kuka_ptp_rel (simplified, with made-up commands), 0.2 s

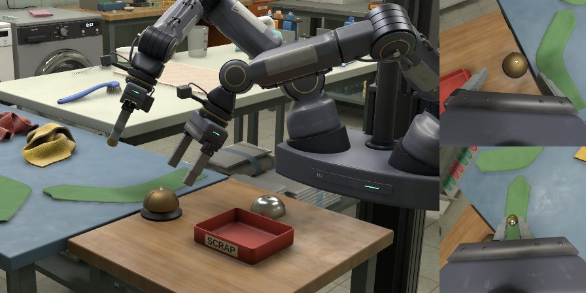R joints 52 34 55 92 -72 51 -103, 568 -397 131, 46 -18 -87, -72 -65 -24, 23. L joints -26 64 25 66 124 -43 31, 582 -202 96, 42 -32 -85, -61 -79 0, 110. Torso joints 449. Camera 1676 624 581, -79 -53 -30, -56 83 2

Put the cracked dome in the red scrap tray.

R: PTP_REL {A1 -0.01, A2 -0.05, A3 0.01, A4 0.07, A5 -0.02, A6 0.00, A7 0.07}
R: GRIP(12.1)
L: PTP_REL {A1 -0.51, A2 5.69, A3 -0.04, A4 -5.76, A5 -0.65, A6 0.63, A7 -1.58}
L: GRIP(96.0)
